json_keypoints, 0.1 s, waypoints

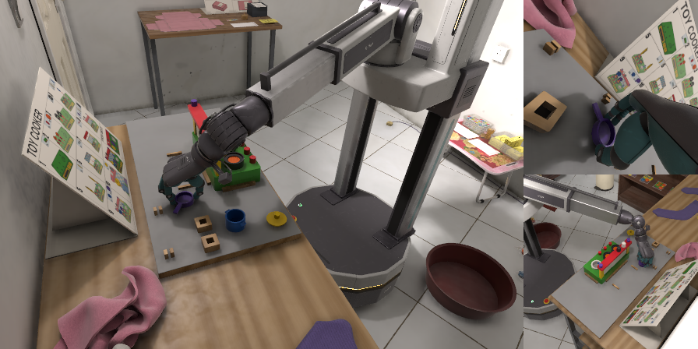R 822 68 877, -10 -23 -97, 92 -40 0, 42, tips 15 15 122, 24 72 123, 6 72 123, -9 31 78, -18 32 70. Base. Camera 1080 712 1473, -49 -62 -61, -81 59 4
{"arm": {"points": [834.0, 94.8, 993.2, 793.8, 80.2, 876.8, 850.5, 55.3, 876.9], "thumb": [14.8, 14.8, 121.9], "index": [24.0, 71.6, 123.3], "middle": [6.3, 71.7, 122.8], "ring": [-8.8, 31.0, 78.1], "little": [-18.2, 32.2, 69.9]}, "base": [0.0, 0.0, 0.000]}

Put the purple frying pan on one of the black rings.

{"arm": {"points": [797.6, 92.6, 1113.2, 771.7, 65.6, 997.0, 816.7, 61.3, 996.7], "thumb": [15.9, 32.6, 118.9], "index": [22.8, 60.4, 121.3], "middle": [6.3, 63.1, 120.6], "ring": [-8.6, 28.7, 69.8], "little": [-16.0, 30.1, 60.4]}, "base": [0.6, 0.5, 0.000]}
